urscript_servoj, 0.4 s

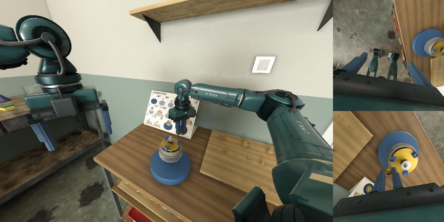R joints 110 61 -101 98 -79 95 -145, 459 -325 199, 0 1 -100, -3 100 1, 18. L joints 123 17 -93 87 -59 98 -109, 416 24 332, 0 0 -100, 0 -100 0, 110. Torso joints 309. Base. Head -30 25. Camera 109 -46 510, 79 -45 -42, -50 -87 0
servoj([1.9164, 1.0654, -1.7626, 1.7163, -1.3778, 1.6516, -2.5249]) # right
rq_move(213) # right
servoj([2.1462, 0.2885, -1.6273, 1.5098, -1.0256, 1.7104, -1.8973]) # left
rq_move(0) # left
set_torso([0.309])
set_base([0.000, 0.000, 0.0000])
set_head([-0.5241, 0.4352])

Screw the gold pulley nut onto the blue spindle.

servoj([1.9289, 0.9225, -1.7609, 1.6435, -1.3356, 1.6445, -2.5826]) # right
rq_move(235) # right
set_base([0.000, 0.000, -0.0004])
set_head([-0.5230, 0.4354])
